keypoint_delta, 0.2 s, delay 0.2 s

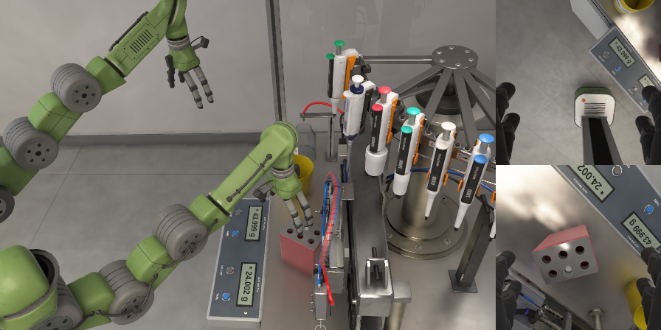R -3 957 801, 0 100 0, -63 0 78, 126, tips 18 -74 147, 18 74 147, -18 74 147, -18 -74 147. L -250 761 1109, 0 100 0, 63 0 -78, 126, tips 18 74 147, 18 -74 147, -18 -74 147, -18 74 147. Camera 1211, -8 69 72, 99 11 0

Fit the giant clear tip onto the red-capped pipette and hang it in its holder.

R491496503514488503524511476t500512500i500489500m500489500r500511500 L500500500
